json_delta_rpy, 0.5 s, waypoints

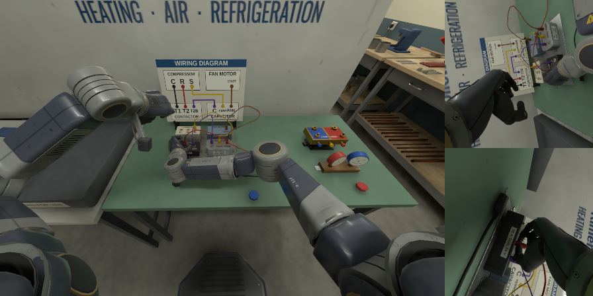R 609 157 52, 80 -43 -42, 48 88 1, 0, tips 16 36 106, 19 57 109, 7 46 61, -10 44 54, -22 43 49. L 519 212 268, 48 50 -72, -64 76 11, 15, tips 17 -26 106, 17 -68 108, 6 -44 74, -9 -40 66, -21 -38 59. Base. Camera 113 0 569, 67 -2 -74, -2 -100 0

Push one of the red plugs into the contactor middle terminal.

{"right": {"position": {"x": 0.1, "y": -0.1, "z": 2.7}, "rotation": {"roll": -0.1, "pitch": 0.1, "yaw": -0.1}, "thumb": {"thumb_x": 0.8, "thumb_y": 1.0, "thumb_z": -1.0}, "index": {"index_x": 0.9, "index_y": -4.6, "index_z": -2.0}, "middle": {"middle_x": 0.0, "middle_y": -2.2, "middle_z": 5.7}, "ring": {"ring_x": 0.1, "ring_y": -2.3, "ring_z": 4.6}, "little": {"little_x": 0.8, "little_y": -1.5, "little_z": 3.5}}, "left": {"position": {"x": 0.2, "y": -0.3, "z": -0.1}, "rotation": {"roll": 0.1, "pitch": 0.0, "yaw": 0.0}, "thumb": {"thumb_x": -0.1, "thumb_y": 0.7, "thumb_z": 0.4}, "index": {"index_x": -0.1, "index_y": 0.2, "index_z": 0.0}, "middle": {"middle_x": 0.0, "middle_y": -0.1, "middle_z": 0.2}, "ring": {"ring_x": 0.0, "ring_y": -0.8, "ring_z": -0.7}, "little": {"little_x": 0.5, "little_y": -0.1, "little_z": -0.4}}, "base": {"forward": 0.0, "left": -0.1, "turn_left": 0.0}}
